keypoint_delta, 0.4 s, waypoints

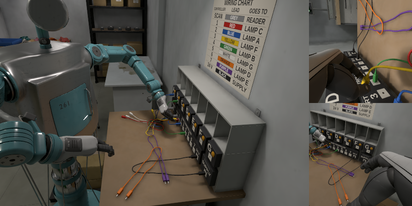R -180 397 430, -6 85 52, 97 -8 24, 96, tips 15 -12 123, 21 106 124, 4 106 125. L 125 575 928, 70 71 -5, 6 1 100, 2, tips 16 -34 124, 16 -58 125, 7 -45 63. Base. Camera 692, 1 46 89, 100 -3 0

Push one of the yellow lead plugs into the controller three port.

R500500500t500500500 L504527489501497467495498476t501493498i501507498m500500501 B500500500
